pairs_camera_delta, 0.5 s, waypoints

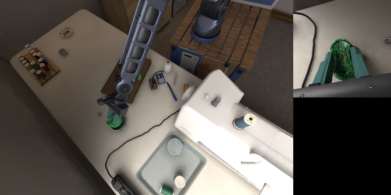R -177 108 681, -36 76 54, -73 -59 34, 31. Camera 766, -10 -40 -91

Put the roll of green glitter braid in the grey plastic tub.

position x=+137 y=+114 z=-89 rotation rx=-3.7 ry=-12.4 rz=-27.5 grip=-1
